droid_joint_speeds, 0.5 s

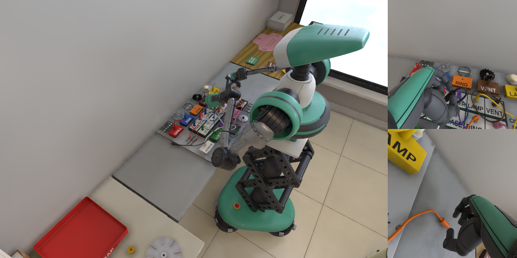R joints 25 58 -47 109 10 -85 58, 443 -369 847, -15 -41 -90, 94 -35 1, 14, tips 17 27 107, 17 67 108, 6 44 75, -10 40 67, -22 39 60. L joints 27 26 -52 129 1 -94 102, 417 6 971, 23 -48 -85, -85 -52 7, 1, tips 18 -35 106, 19 -59 107, 6 -45 63, -10 -43 56, -22 -42 51. Torso joints 323. Base. Camera -98 951 1942, 37 -55 -75, -83 -56 0

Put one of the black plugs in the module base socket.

[0.00, 0.00, 0.00, 0.00, 0.00, 0.00, 0.00, 0.86, 0.000, 0.000, 0.000, 0.000, 0.000, 0.000, 0.000, 0.000, 0.000, 0.000, 0.000, 0.000, 0.000, 0.000, 0.000, -0.34, -0.03, -0.29, -0.23, -0.90, 0.38, 0.86, 1.00, 0.000, 0.000, 0.000, 0.000, 0.000, 0.000, 0.000, 0.000, 0.000, 0.000, 0.000, 0.000, 0.000, 0.000, 0.000, 0.000, 0.000, 0.000, 0.000]
